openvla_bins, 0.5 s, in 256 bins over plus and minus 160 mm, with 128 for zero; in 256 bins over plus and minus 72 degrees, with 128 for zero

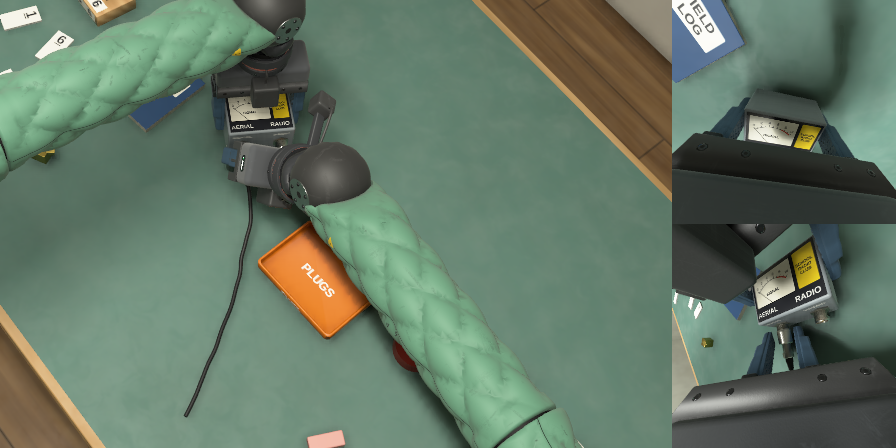R -116 -82 1314, -53 -17 83, 83 10 55, 28. L -102 -139 1346, -12 50 86, 98 -10 19, 85. Camera 1184, 13 -43 -89

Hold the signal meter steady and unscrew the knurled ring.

130 127 128 122 91 145 65 128 128 128 128 128 128 174
